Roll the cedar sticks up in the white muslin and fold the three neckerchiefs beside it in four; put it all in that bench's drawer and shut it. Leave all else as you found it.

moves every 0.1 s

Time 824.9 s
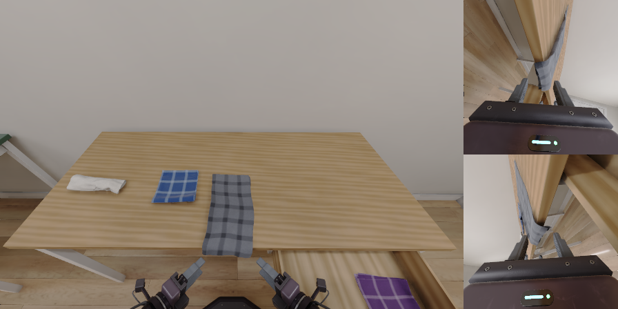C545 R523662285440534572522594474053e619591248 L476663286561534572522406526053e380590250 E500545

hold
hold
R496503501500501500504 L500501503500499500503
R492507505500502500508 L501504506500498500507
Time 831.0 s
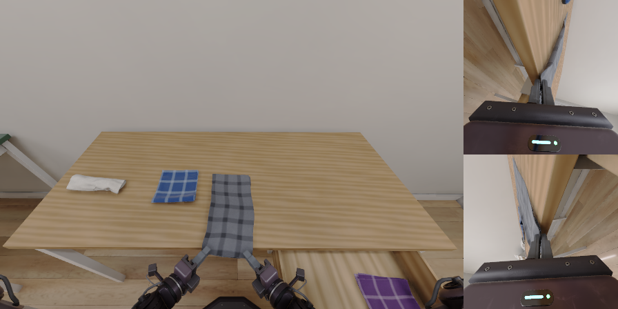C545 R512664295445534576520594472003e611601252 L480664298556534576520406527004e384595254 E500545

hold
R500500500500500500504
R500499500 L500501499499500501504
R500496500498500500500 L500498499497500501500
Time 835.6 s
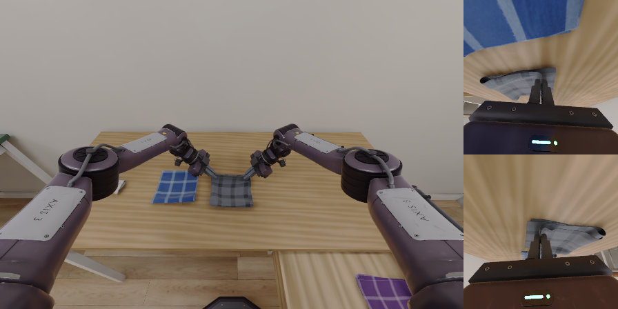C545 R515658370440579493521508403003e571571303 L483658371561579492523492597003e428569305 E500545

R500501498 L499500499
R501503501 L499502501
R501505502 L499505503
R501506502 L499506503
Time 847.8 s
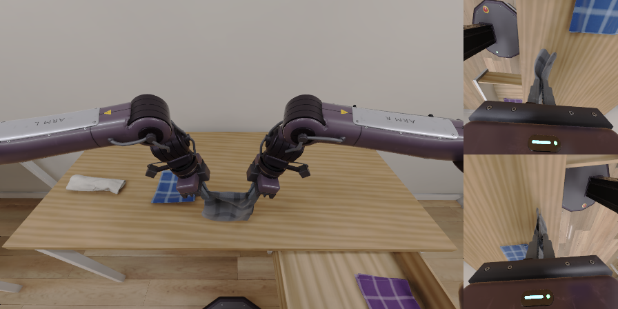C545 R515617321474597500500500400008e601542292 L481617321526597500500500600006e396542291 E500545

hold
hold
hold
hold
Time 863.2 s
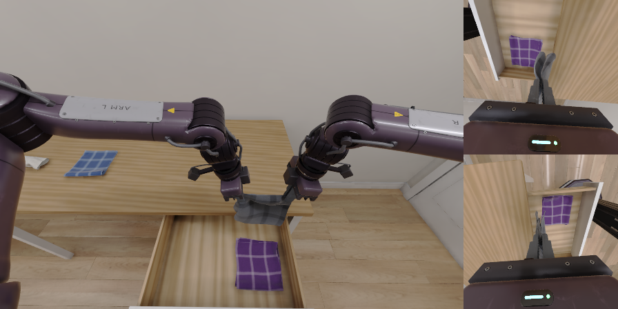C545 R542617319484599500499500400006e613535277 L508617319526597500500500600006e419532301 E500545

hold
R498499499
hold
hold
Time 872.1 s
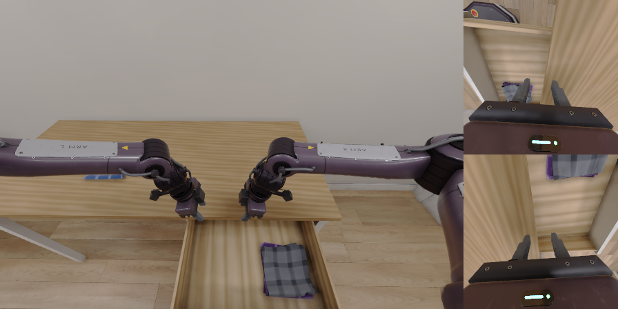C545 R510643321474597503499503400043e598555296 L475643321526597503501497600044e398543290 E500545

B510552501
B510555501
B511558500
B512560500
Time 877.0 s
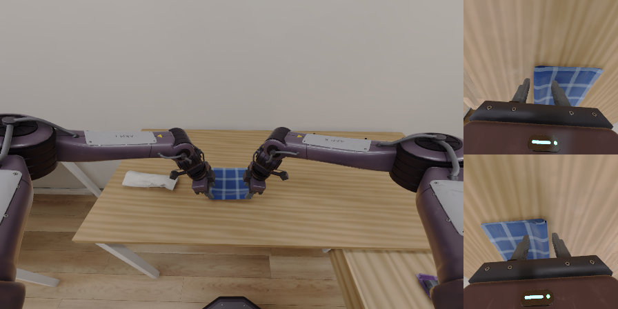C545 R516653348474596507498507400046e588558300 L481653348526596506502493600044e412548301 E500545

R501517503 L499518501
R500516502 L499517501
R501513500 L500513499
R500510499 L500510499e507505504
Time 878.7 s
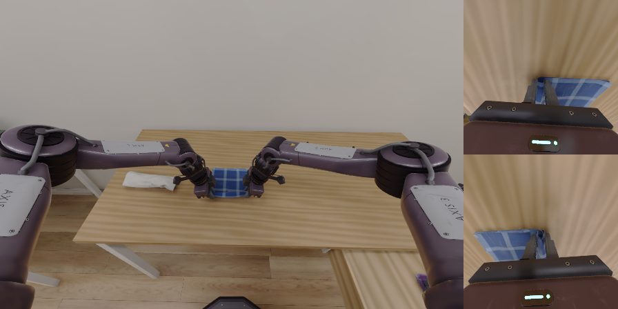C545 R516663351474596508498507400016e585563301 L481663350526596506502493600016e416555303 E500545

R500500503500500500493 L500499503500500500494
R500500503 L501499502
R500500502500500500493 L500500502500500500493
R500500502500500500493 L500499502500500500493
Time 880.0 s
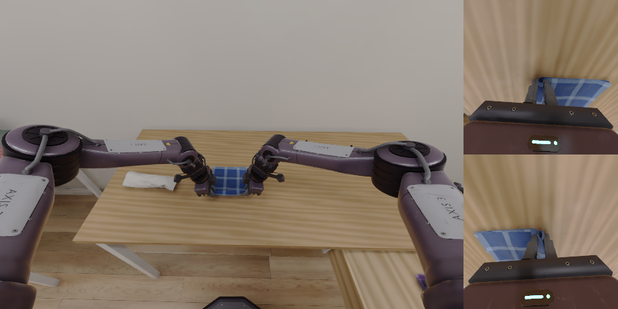C545 R516663353474596507498507400013e583563301 L481663352526596506502493600012e417555303 E500545

R500493499 L500492500
R500490499 L500490499
R500489499 L500489499
R500489499 L500488500
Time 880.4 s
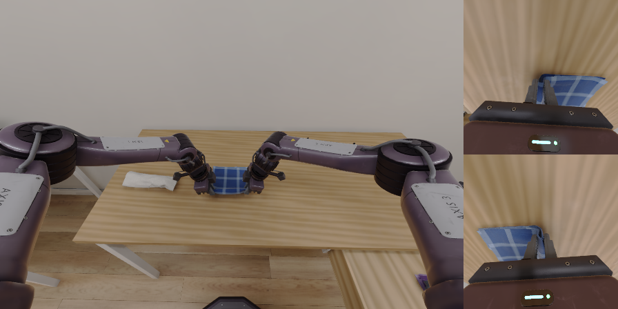C545 R516660353474596507498507400013e584562301 L481660352526596506502493600012e416553303 E500545

R500489499 L500488499
R500490499 L500490499
R500491499 L500492499
L500495499
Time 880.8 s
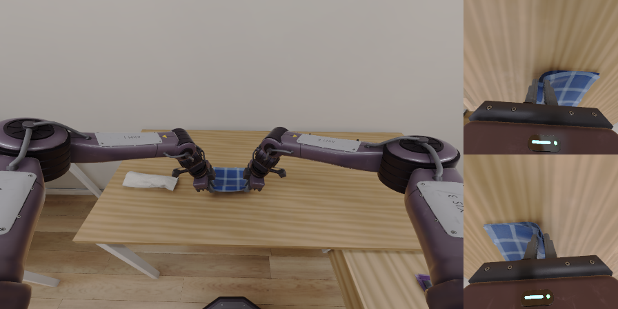C545 R516655353474596507498507400013e585560301 L481656353526596506502493600012e415551302 E500545

hold
hold
R500494500 L500494500
R501488501 L500489501
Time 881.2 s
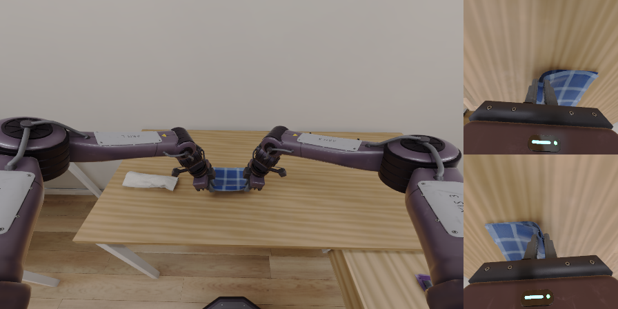C545 R516654354474596507498507400013e585559301 L481654353526596506502493600012e415550302 E500545

R501483501499500500500 L499483502499500500500
R500480501 L500480503
R500479503499500500500 L500478504499500500500e505488501
R500478503 L500478503e506487501
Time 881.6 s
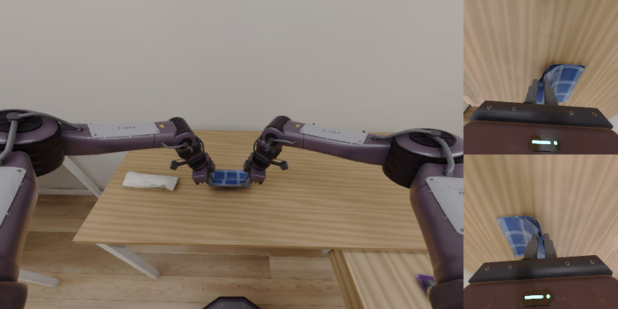C545 R516646355474596506498506400013e585556301 L481646355526596505502494600012e415546302 E500545

R500479502498500500500 L500478503499500500500
R500479502e494486503 L500479502498500500500
R500482502e494488502 L500483502
R500487502e495495501 L500487501
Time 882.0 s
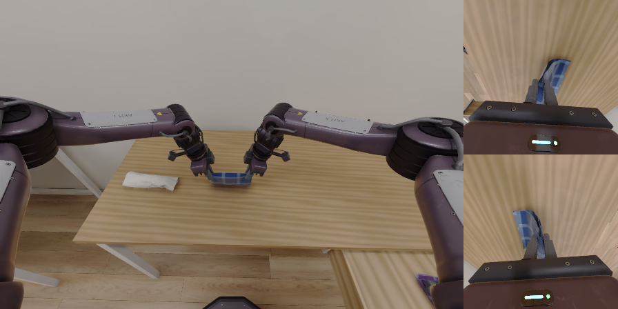C545 R516638357474596504498504400013e585551302 L481638356526596503502496600012e416541302 E500545

R500494500 L500493500
hold
hold
hold
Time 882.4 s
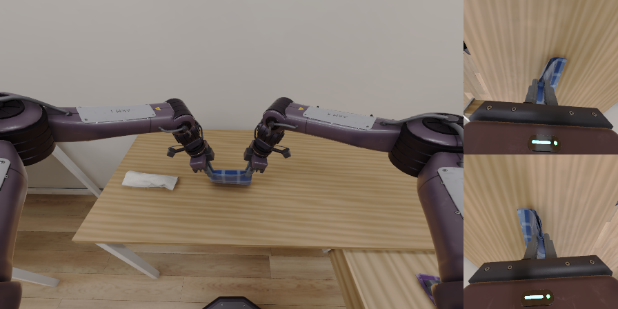C545 R516635357474596504498504400013e585549301 L481635357526596503502497600012e415539301 E500545

hold
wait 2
R501498498 L500498498
R501493498499500499500 L501493498
R502486497 L502486498499500500500
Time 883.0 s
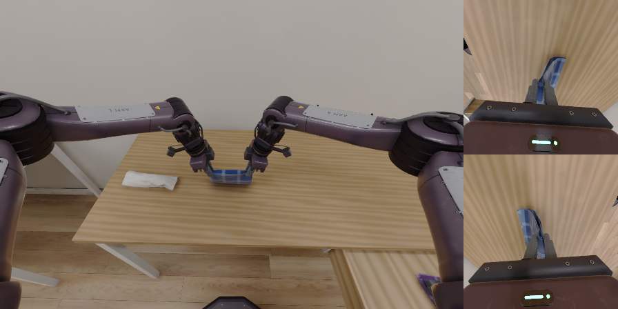C545 R516633357475597503498503400013e584548301 L481633356526596503502497600012e415539301 E500545

R503477496499500500500 L503478496
R504471495498500500500 L504471495498500500500
R506469492498500499500 L506469493e505484499
R509472488 L509472489498500500500e506484499
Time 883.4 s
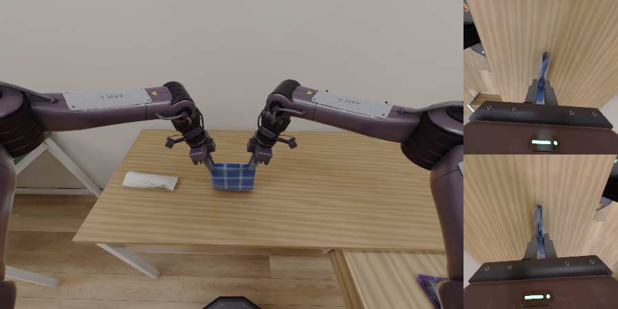C545 R519622354475597502498501400013e586543300 L483622354526597500502499600012e415534300 E500545

R514479482499500498500e511483492 L514479482
R519487475e517485488 L519487475
R521492471499500498500 L521492471
R523496469499500498500 L523496469
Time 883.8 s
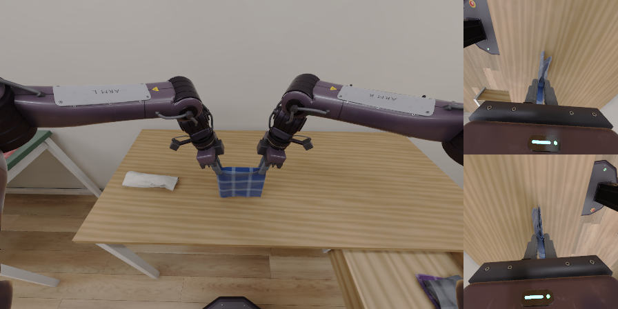C545 R527616344478598501498500400013e595537294 L491616344526597500502500600012e415530299 E500545

R523498469500499498500e522492483 L523497470
R522498469500500498500e521489481 L522498470
R522497469500500498500 L522498470
R522497470499500497500 L522498469
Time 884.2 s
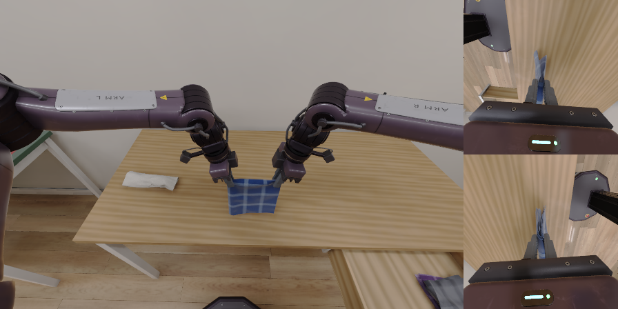C545 R537616330481598501498501400013e606535285 L502616331526597500502500600012e417530300 E500545

R522497470499500497500e518494480 L522497470
R520498471e516492479 L520497471
R515498477500500498500 L515498477
R510498485 L510498485
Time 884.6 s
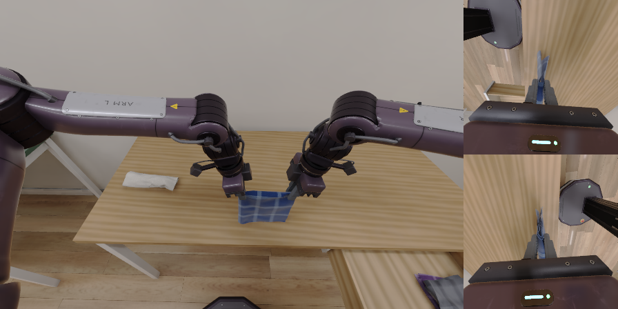C545 R545615320484599501498500400013e613533276 L509615320526597500502500600012e420530302 E500545

R504499493 L504499493
hold
hold
hold
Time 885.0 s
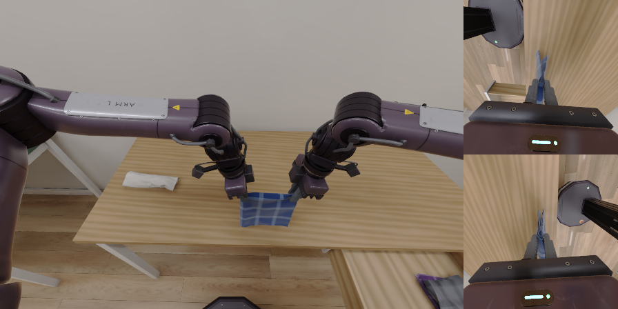C545 R546615319485599500498500400013e615534275 L510615319526597499502500600012e422531302 E500545

hold
hold
hold
R499498498
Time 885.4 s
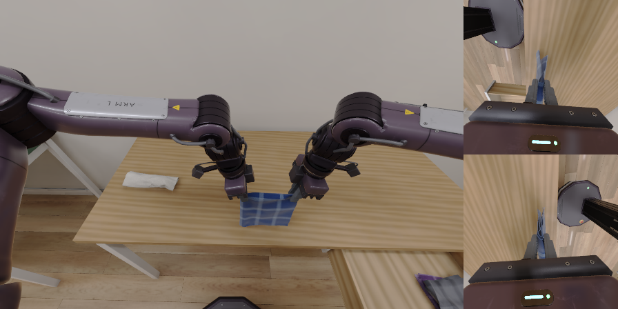C545 R546615319484599500498500400013e615534275 L510615319526597499502500600012e421531302 E500545

L498499499
hold
L499499498
hold
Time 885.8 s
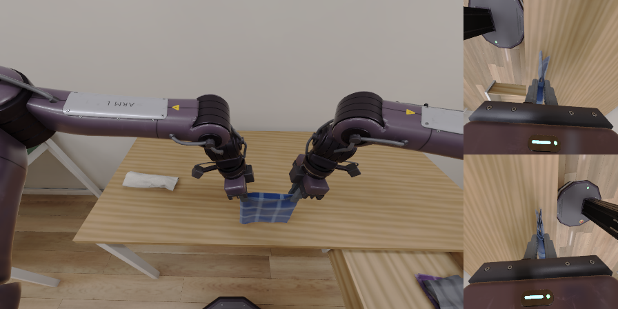C545 R546615318484599500498500400013e615534274 L510615319526597499502500600012e421530302 E500545

hold
hold
hold
hold
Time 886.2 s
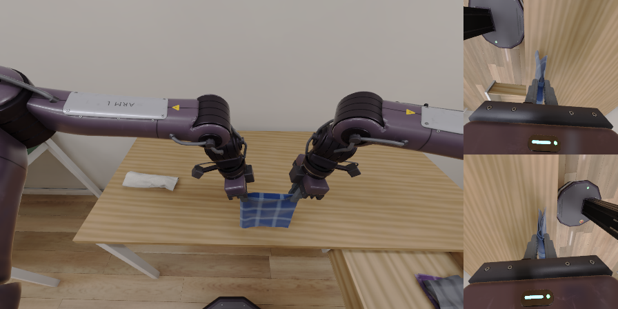C545 R546615318484599500498500400013e615534274 L510615319526597499502500600012e421530302 E500545

hold
hold
hold
hold
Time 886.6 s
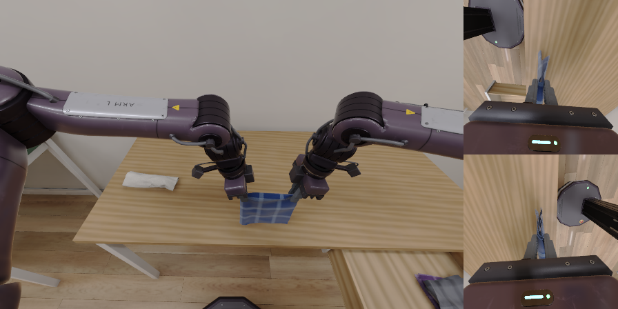C545 R546615318484599500498500400013e615534274 L510615319526597499502500600012e421530302 E500545

hold
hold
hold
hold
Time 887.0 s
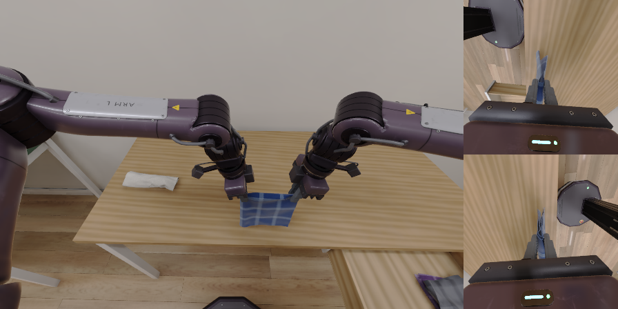C545 R546615318484599500498500400013e615534274 L510615319526597499502500600012e421530302 E500545

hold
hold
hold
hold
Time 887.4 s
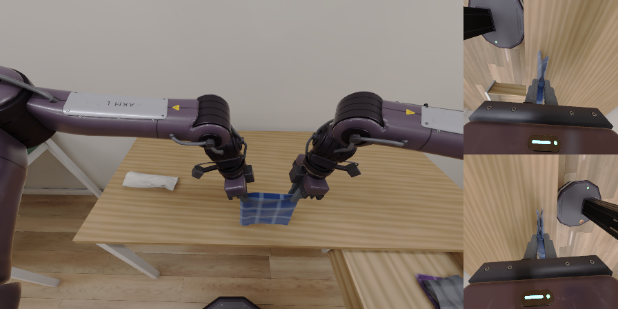C545 R546615318484599500498500400013e615534274 L510615319526597499502500600012e421530302 E500545

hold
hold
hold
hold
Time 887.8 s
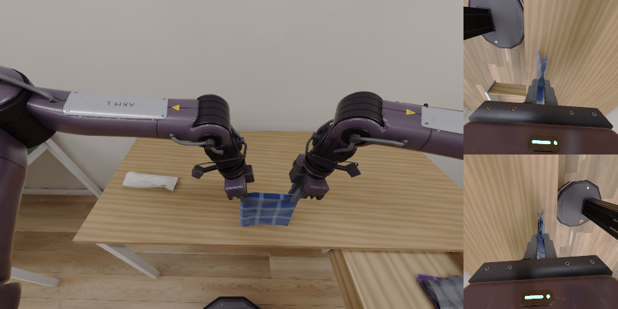C545 R546615318484599500498500400013e615534274 L510615319526597499502500600012e421530302 E500545

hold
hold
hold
B500499500
B499496500
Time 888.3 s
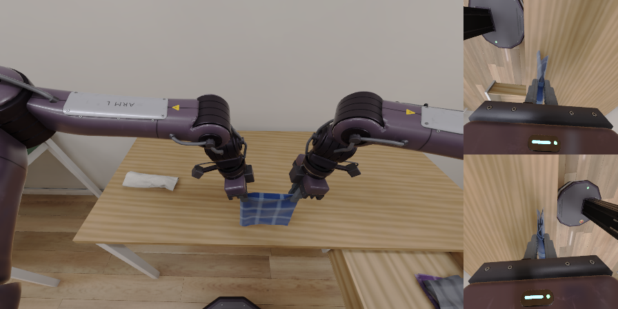C545 R546615318484599500498500400013e615534274 L510615319526597499502500600012e421530302 E500545

B498491500
B497486500
B497480500
B496475499
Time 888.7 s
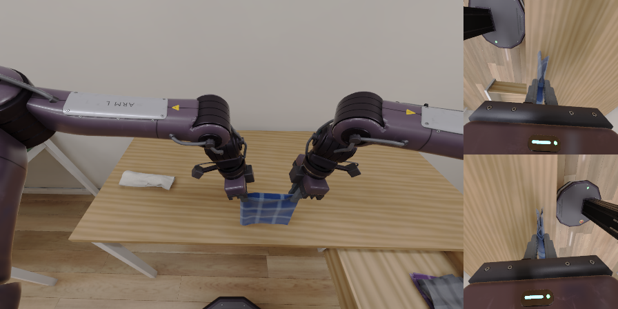C545 R546615318485599500498500400013e616534274 L511615319526596499502500600012e422530302 E500545

B495471499
B493466500
B493462500
B492458500
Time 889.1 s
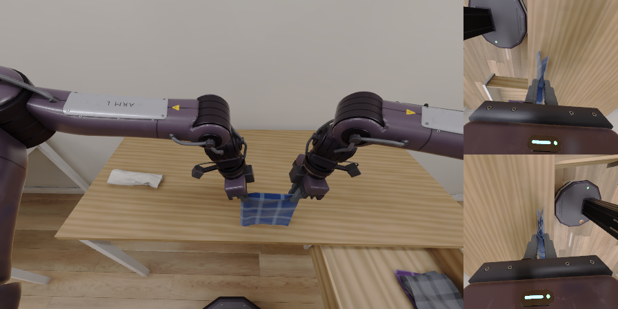C545 R546615318485599500498500400013e615534274 L510615319526596499502500600012e422530302 E500545

B491454499
B491451499
B491448499
B490445500
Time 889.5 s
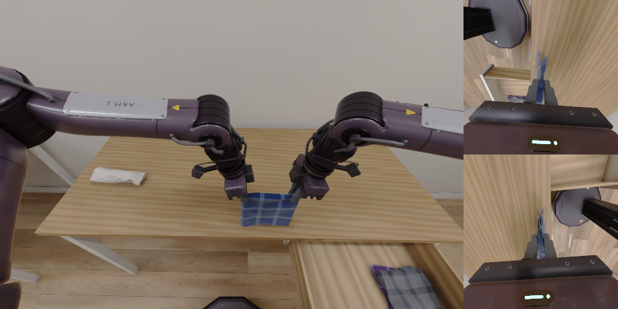C545 R546615318485599500498500400013e615534274 L510615319526596499502500600012e422530302 E500545

B489442500
B489440499
B489439499
B489438499
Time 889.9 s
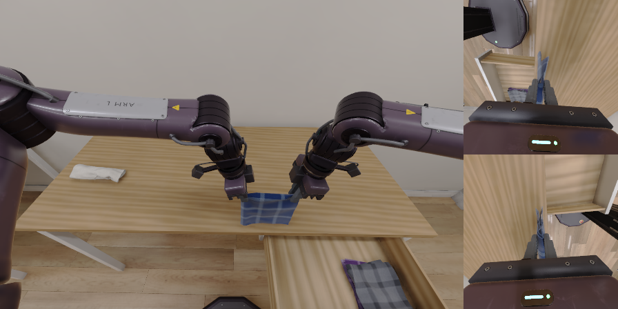C545 R546615318484599500498500400013e615534275 L510615319526597499502500600012e421530302 E500545

B488437499
B488437500
B488437500
B489438499
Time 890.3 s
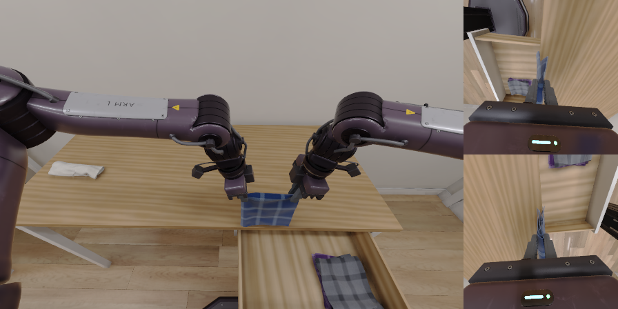C545 R546615318484599500498500400013e615534274 L510615319526597499502500600012e421530302 E500545

B489440499
B489441499
B489442500
B490445500
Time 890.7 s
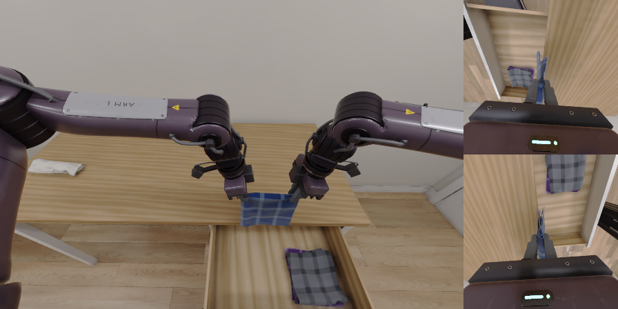C545 R546615318484599500498500400013e618534274 L510615319526597499502500600012e424531301 E500545

B490448499
B491451499
B492454500
B492458500
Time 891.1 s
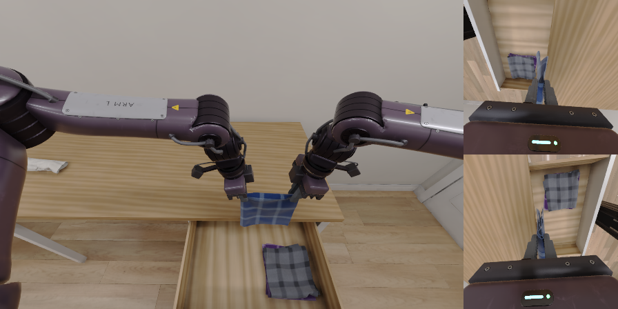C545 R545615318484599500498500400013e614533275 L510615319526597499502500600012e421531302 E500545

B493462499
R498499499 B494467499
B495472500
B496476500
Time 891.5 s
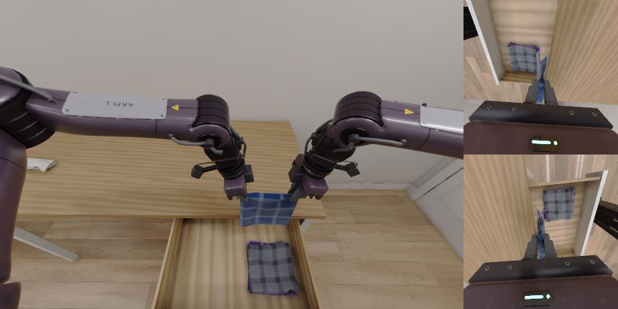C545 R545615319484599500498500400013e614533275 L510615319526597499502500600012e420531302 E500545

B496481500
B497486500
B498491500
hold
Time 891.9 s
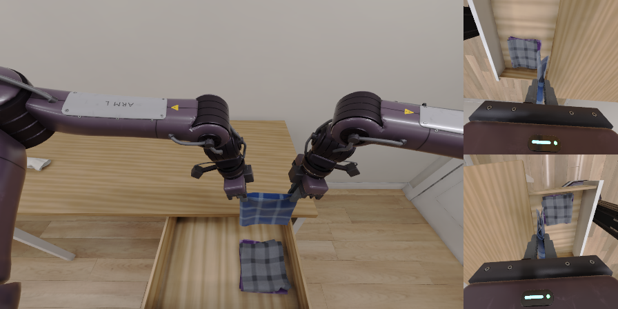C545 R545615319484599500498500400013e614533275 L510615319526597499502500600012e420531302 E500545

hold
hold
hold
hold
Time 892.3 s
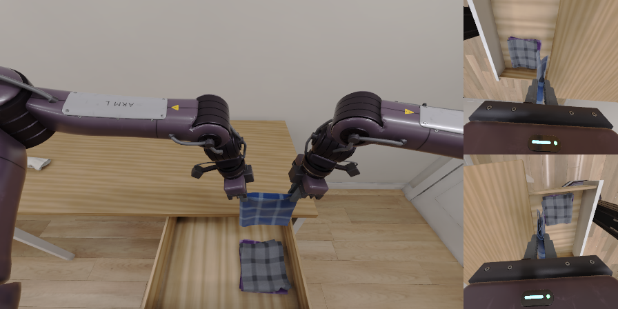C545 R546615318485599500498500400013e615533275 L510615319526596499502500600012e422531302 E500545

hold
hold
hold
hold
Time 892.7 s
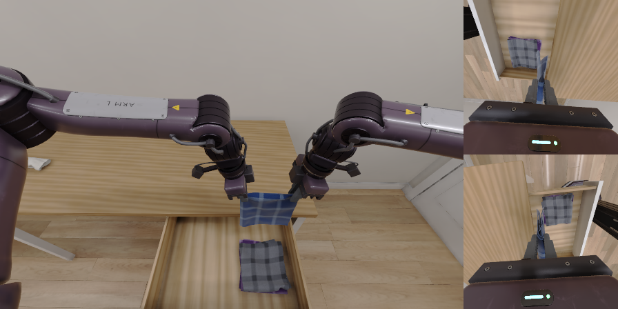C545 R546615318484599500498500400013e615534275 L510615319526597499502500600012e421530302 E500545

hold
hold
hold
hold
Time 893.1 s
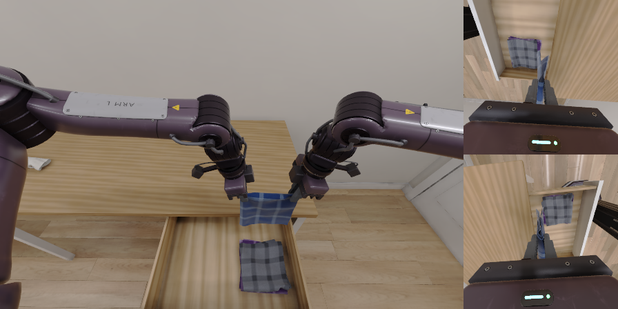C545 R546615318484599500498500400013e615534275 L510615319526597499502500600012e421530302 E500545

hold
R500506499 L499506499
R500514499 L500514499
R501524500500499499500 L502525500
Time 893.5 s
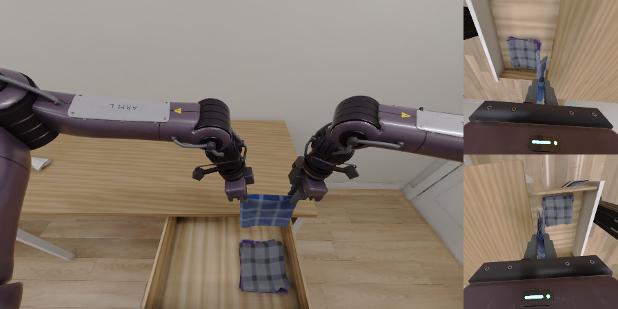C545 R546618319484599500498500400013e615535275 L510618319526597499502500600012e422532303 E500545

R503533501 L502534501500499500500
R503537503 L502537503
R502537505501499499500 L501536505e509518506
R500533507501499498500 L501533508e510516505
